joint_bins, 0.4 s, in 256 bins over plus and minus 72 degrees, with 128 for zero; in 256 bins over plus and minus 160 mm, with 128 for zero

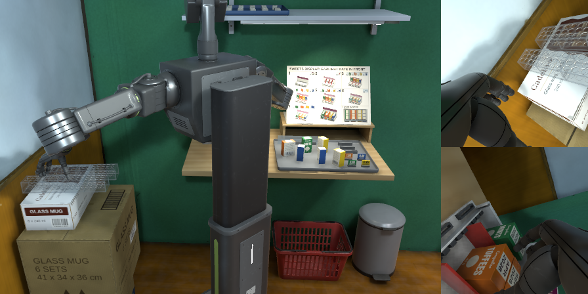R joints 14 58 -16 71 92 -42 -81, 539 -491 100, 36 -24 -90, 66 75 7, 41, tips 11 3 105, 12 75 105, 5 38 53, -9 36 47, -18 35 42. L joints 94 109 -121 134 32 -54 72, 343 429 181, 0 0 -100, -90 -43 0, 81, tips 13 10 103, 18 -89 104, 3 -90 105, -11 -90 102, -24 -88 86. Torso joints 840. Base. Camera -922 800 802, 69 -60 -40, -66 -75 0

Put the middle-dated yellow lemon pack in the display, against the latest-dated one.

69 151 160 147 147 149 146 132 129 127 128 128 129 128 128 127 134 128 127 132 128 126 133 128 128 128 128 128 128 128 255 128 128 128 128 128 128 128 128 128 128 128 128 128 128 128 128 128 128 128
